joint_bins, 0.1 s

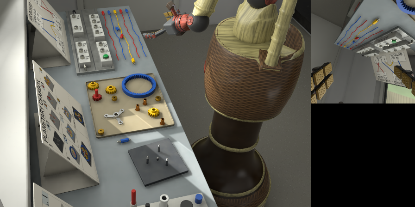R joints -29 -31 83 109 -97 56 -37, 433 -37 255, 64 -59 -49, 55 80 -24, 132. Torso joints 303. Base. Camera 265 1357 1085, 8 -73 -67, -99 -14 4

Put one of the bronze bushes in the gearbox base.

125 136 122 119 154 128 130 178 128 128 128 128
